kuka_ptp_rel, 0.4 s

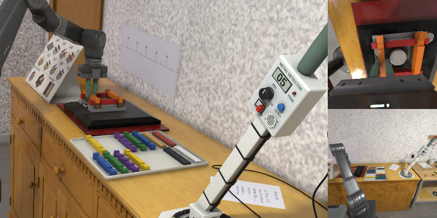R joints -37 49 60 0 71 -55, 591 318 95, 0 0 -100, 100 2 0, 15. Torso joints 443. Base. Camera -39 -1327 559, 49 83 -27, 87 -48 10

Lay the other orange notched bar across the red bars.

PTP_REL {A1 0.05, A2 0.13, A3 0.32, A4 0.02, A5 -0.41, A6 -0.07}
GRIP(26.1)
